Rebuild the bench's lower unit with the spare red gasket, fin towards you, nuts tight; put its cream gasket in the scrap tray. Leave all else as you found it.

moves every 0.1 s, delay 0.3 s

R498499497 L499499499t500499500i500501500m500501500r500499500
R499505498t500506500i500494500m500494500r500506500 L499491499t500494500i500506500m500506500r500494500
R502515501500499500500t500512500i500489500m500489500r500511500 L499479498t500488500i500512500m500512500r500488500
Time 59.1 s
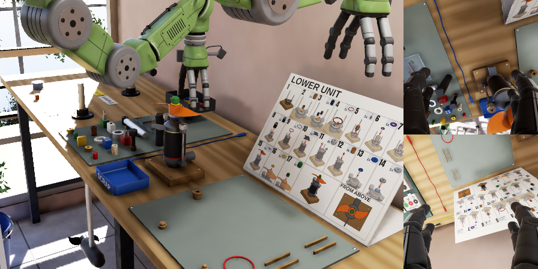C522 R579550467500600500474500596126t518426647i518574647m482574647r482426647e521515423 L498597549500600500526500403126t518574647i518426647m482426647r482574647e452562493

R504523502500498500500t500511500i500489500m500489500r500511500 L499475498500511500500t500489500i500511500m500511500r500489500
R505526503501497499500t500509499i500490499m500490499r500510499 L499480498500529500500t500491500i500511500m500511500r500489500
R500526502501497499500t500506500i500489500m500489500r500511500 L498488499500544500500t500494500i500511500m500511500r500489500
R492524500501497499500t500505500i500489500m500489500r500511500 L498492500500552500500t500495500i500511500m500511500r500489500
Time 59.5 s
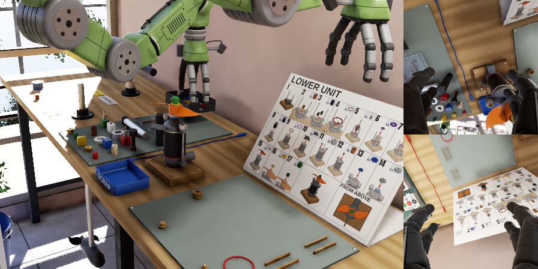C522 R580557468499600499472500596108t518438647i518562647m482562647r482438647e522515423 L498590549500600500515500401107t518562647i518438647m482438647r482562647e452556493

R483519497500497500500t500505500i500488500m500488500r500512500 L498494500500555500500t500495500i500511500m500511500r500489500
R476513495500496500500t500507500i500489500m500489500r500511500 L498495500500556499500t500493500i500511500m500511500r500489500
R475507494500496500500t500508500i500489500m500489500r500511500 L498496500500548500500t500492500i500510500m500510500r500490500
R480504494t500508500i500488500m500488500r500512500 L498496500500536500500t500492500i500504500m500504500r500496500
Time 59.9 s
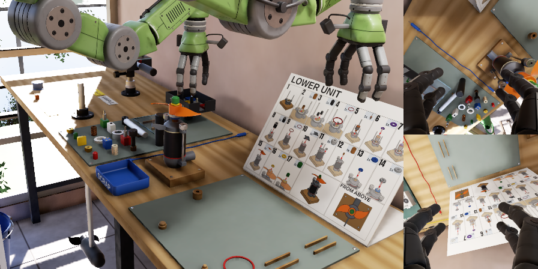C522 R577566469500600500468500595086t518446647i518548647m482548647r482452647e519523422 L497587549500600500444500417086t518554647i518452647m482452647r482548647e451550493

R486502495500499500500t500509500i500488500m500488500r500512500 L499497499500527500500t500491500i500504500m500504500r500496500
R489503496500499500500t500509500i500488500m500488500r500512500e495509499 L499498499500523500500t500501500i500501500m500501500r500499500e498482497
R488504496500498500500t500509500i500488500m500488500r500512500 L499498500501524500500t500493499i500518497m500518497r500482497
R481503494500497500500t500511500i500495500m500495500r500505500 L498497500501533500500t500497500i500501500m500501500r500499500
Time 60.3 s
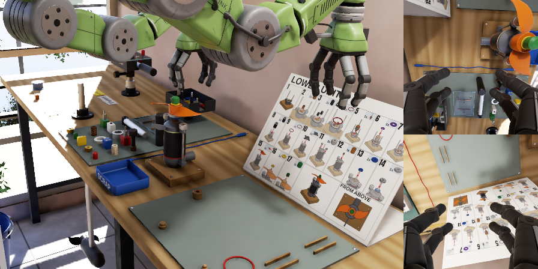C522 R570568467501600500464500593062t518457647i518534647m482534647r482466647e515533421 L497586550500600500411500455069t518544647i518459647m482459647r482541647e451547492

R474503492500497500500t500512500i500494500m500494500r500506500 L497497500500546500500t500496500
R470505491500497500500t500512500 L497497500500553500500t500499500
R470507491500497501500t500506498i500488497m500488497r500512497e477502488 L497497501500555499500e501505503
R471506491t500501500i500499500m500499500r500501500e479498488 L497497501500556499500e502513504
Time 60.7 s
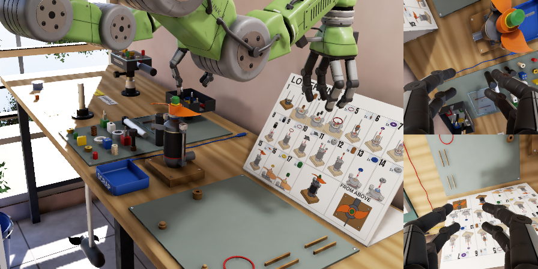C522 R562570466501600501461500592039t518470647i518525647m482525647r482475647e509536418 L496585550499600500400499507062t518541647i518462647m482462647r482538647e450538491

R472502490498498502500t500502500e480491489 L498497501500556500500
R478497490e484482491 L498497501501556500500e501500502
R485493490e492472494 L497497501501555500500
Re496468496 L496497501500555500500e501500502
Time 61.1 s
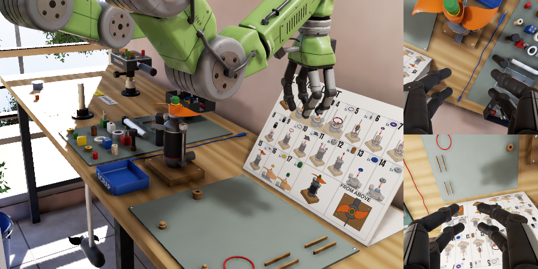C522 R554575465504600504458498591031t518474646i518521646m482521646r482479646e501545414 L496585551500600500428500570063t518540647i518461647m482461647r482539647e450539492

Re495469496 L497497501500555500500e501500503
Re495469496 L497497502500555500500e501502503
Re495469496 L497497502501555500500
Re495469496 L496497502500555500500e500499502
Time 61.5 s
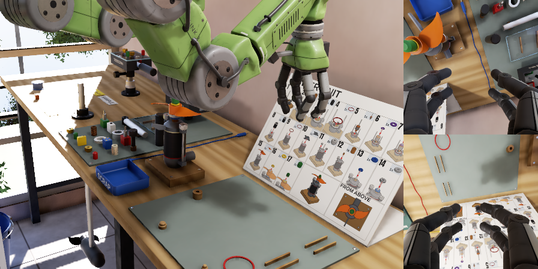C522 R554575465505600504458498591031t518477646i518523647m482523647r482477647e500545413 L495584552500600500499500600063t518540647i518461647m482461647r482539647e449539492

Re495469496 L496497501500555500500e501501503
Re495470496 L496497502500555500500e501501503
Re495469496 L495497503500553500500e500497502
Re495470496 L496497502501536500500
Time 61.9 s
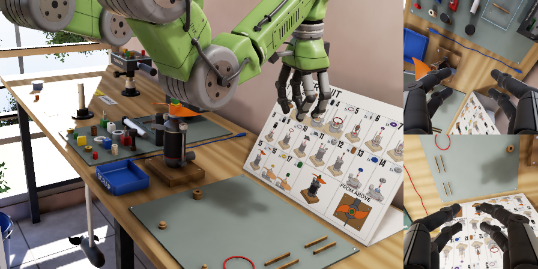C522 R554575465505600504458498591031t518477646i518523647m482523647r482477647e500545413 L493583554500600500577500564063t518540647i518461647m482461647r482539647e449539493

Re495470496 L498498500501516500500
Re495470496
Re495470496
Re495470496
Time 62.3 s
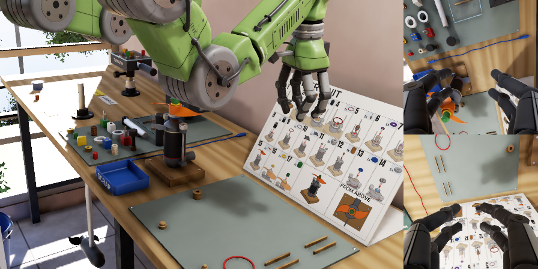C522 R554575465505600504458498591031t518477646i518523647m482523647r482477647e500545413 L492583555500600500597500526063t518540647i518461647m482461647r482539647e449538493

Re495470496
Re495470496 L499498498
Re495470496
Re495470496 L498498497
Re495470496
Re495470496
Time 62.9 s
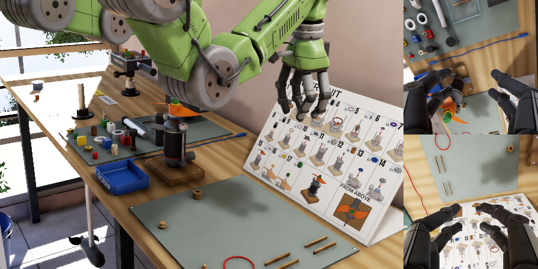C522 R554575465505600504458498591031t518477646i518523647m482523647r482477647e500545413 L492582554500600500597500526063t518540647i518461647m482461647r482539647e449538493

Re495470496
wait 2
Re495469496
Re495466495
R489492491495500506500e494461495
R490492492e494457495
R490492493e493455494
Re493455494
Re493455494
Re493455494
Re493455494
Re493455494
Re493455494
Re493455494
Re498474499
Re498474499
R499499498500500500500
R499499499
hold
R499500500
R500502501
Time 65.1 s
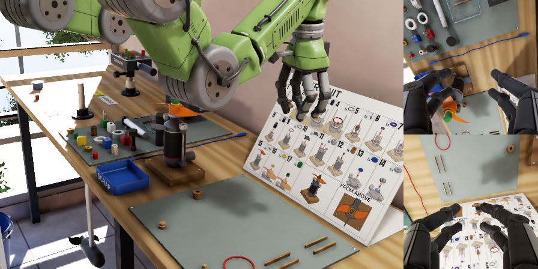C522 R554575465505600504458498591031t518477646i518523647m482523647r482477647e500545413 L492582554500600500597500526063t518540647i518461647m482461647r482539647e449538493

R500502502499500501500
R499502502
R499501502
R498500502499500501500
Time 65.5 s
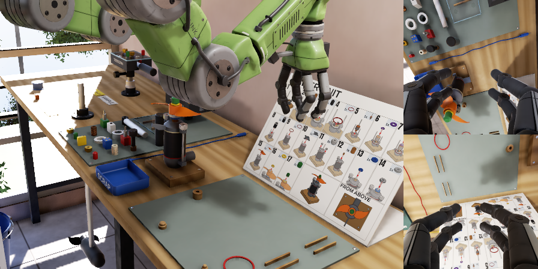C522 R554576466504600504458499591031t518477646i518523647m482523647r482477647e501545414 L492582554500600500597500526063t518540647i518461647m482461647r482539647e449538493

R497499501
R496498500e499494501
R494497499500500501500e497491499
R493494498499500501500e496486498
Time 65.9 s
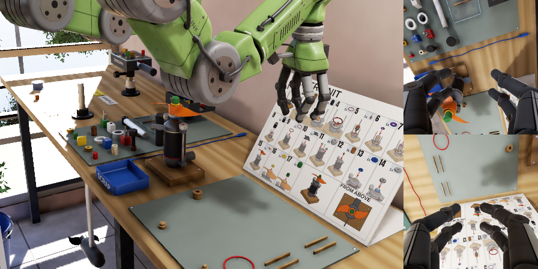C522 R554577467503600502458499591031t518477646i518523647m482523647r482477647e501543416 L492582554500600500597500526063t518540647i518461647m482461647r482539647e449538492

R492494497499500501500e494482496
R491492495e492477494
R488490494e489472491
R485487492499500502500e487467489
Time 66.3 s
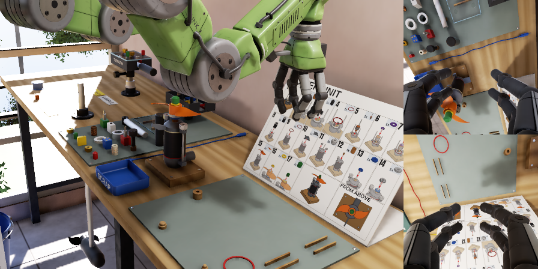C522 R552576468502600501458500591031t518477646i518523647m482523647r482477647e500543416 L492582554500600500597500526063t518540647i518461647m482461647r482539647e449538492

R482485491e484463487
R479482489e482459486
R477481488e481461485
R476480488e481462485
R475479487e481463485
Re481463485
Re481463485
Re481463485
Re481463485
Re481463485
Re481463485
Re481463485
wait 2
Re481463485
R476480488e481462486
R478481490e482459487
R482483493e484455489
R486486497498500502500e489456493
R492488503e494456498
R498491508e499456504
R505496510e504459505
R511502510e507464505
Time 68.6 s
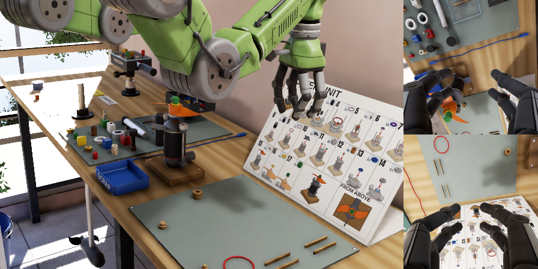C522 R552575469502600501458500591031t518477646i518523647m482523647r482477647e501542417 L492582554500600500597500526063t518540647i518461647m482461647r482539647e449538492

R514502512e508469507
R513502511e507476506
R512500510e508480507
R509498509
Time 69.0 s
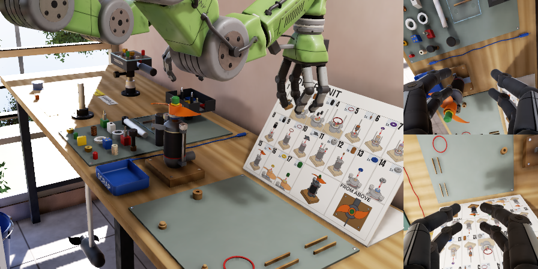C522 R557575475499600498458501591031t518477646i518523647m482523647r482477647e505534422 L492582554500600500597500526063t518540647i518461647m482461647r482539647e449538492

R507497508
R506496507
R505496504501500500500
R503496502
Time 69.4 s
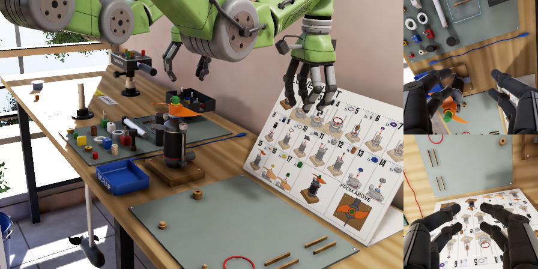C522 R561575480500600499458501591031t518477646i518523647m482523647r482477647e508528425 L492582554500600500597500526063t518540647i518461647m482461647r482539647e449538492

R501498500
hold
hold
hold
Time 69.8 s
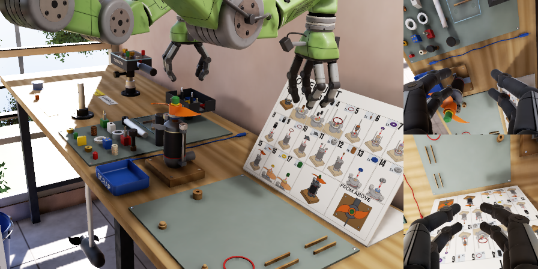C522 R562574481500600500458500591031t518477646i518523647m482523647r482477647e509524426 L492582554500600500597500526063t518540647i518461647m482461647r482539647e449538492

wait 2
R498496497
hold
R498497497
hold
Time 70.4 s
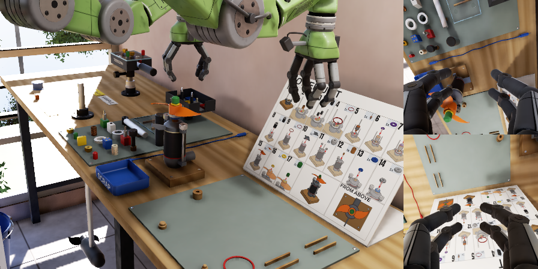C522 R562573481500600500458500591031t518477646i518523647m482523647r482477647e509525426 L492582554500600500597500526063t518540647i518461647m482461647r482539647e449538492

hold
R498497498 L499496499
B497504505
B491514517
L498500499 B483526532
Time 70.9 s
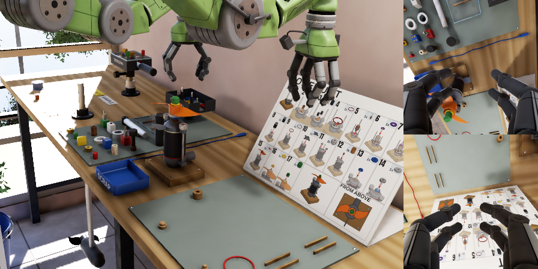C522 R562573481500600500458500591031t518477646i518523647m482523647r482477647e509525426 L492582554500600500597500526063t518540647i518461647m482461647r482539647e449538492

R494497503 B476537546
B471544555
B468548560
B467548560
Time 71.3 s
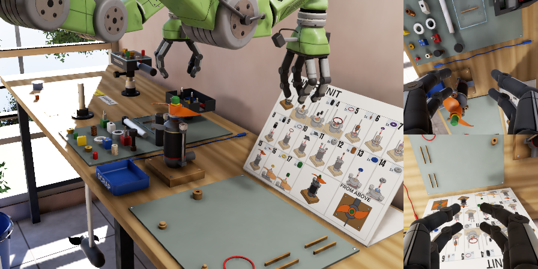C522 R553573493499600501452499588031t518477646i518523647m482523647r482477647e499525440 L479581562499600501595501532063t518540647i518461647m482461647r482539647e434538501

B470544555
B475536546
B483525533
B491513518
